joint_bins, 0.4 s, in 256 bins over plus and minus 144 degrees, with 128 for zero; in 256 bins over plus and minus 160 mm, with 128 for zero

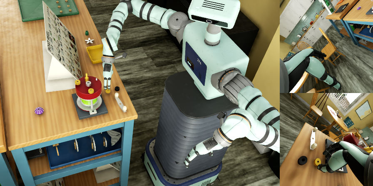R joints 71 76 -70 117 100 -48 8, 469 -178 54, 0 0 -100, 51 86 0, 31, tips 12 17 105, 21 61 105, 5 61 105. L joints -26 83 65 123 121 -100 53, 356 448 249, 0 0 -100, -100 0 0, 81, tips 13 10 103, 18 -89 104, 3 -90 105. Torso joints 213. Base. Camera 841 877 1188, -32 -61 -73, -92 39 8

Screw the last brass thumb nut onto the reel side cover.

128 128 128 128 128 128 128 100 128 128 128 128 128 128 128 128 128 128 128 128 128 128 128 128 255 128 128 128 128 128 128 128 128 128 128 128 128 128
